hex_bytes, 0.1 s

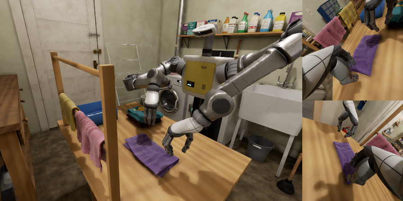R 20 348 658, -4 100 -1, -15 -2 -99, 32, tips 15 26 134, 25 75 136, 7 75 135, -11 75 131. L 116 360 458, 2 100 5, 100 -1 -5, 32, tips 15 -26 134, 25 -74 135, 6 -75 135, -12 -75 131. Base. Camera 1252, 1 34 94, 100 -4 0

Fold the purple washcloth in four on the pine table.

83B84C80E7F17E8765B0C8008008008008008008008008008008008007B57D37F97F781588BB00800800800800800800800800800800800800800800800
